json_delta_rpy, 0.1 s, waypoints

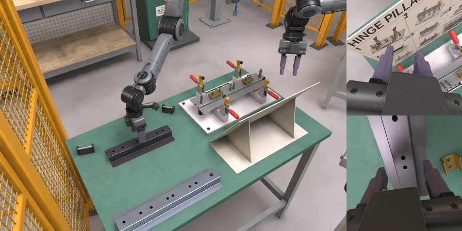R 515 -386 77, 0 0 -100, -81 -59 0, 65. L 327 210 302, 39 0 -92, -9 -100 -4, 38. Base. Camera 1329 -118 986, -72 -10 -69, -12 99 -2

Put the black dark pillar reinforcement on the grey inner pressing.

{"right": {"position": {"x": 0.1, "y": 0.9, "z": -6.0}, "rotation": {"roll": 0.0, "pitch": -0.1, "yaw": 0.0}}, "left": {"position": {"x": 0.0, "y": 0.4, "z": 0.1}, "rotation": {"roll": -0.1, "pitch": 0.5, "yaw": 0.0}}, "base": {"forward": 0.0, "left": 0.1, "turn_left": 0.0}}
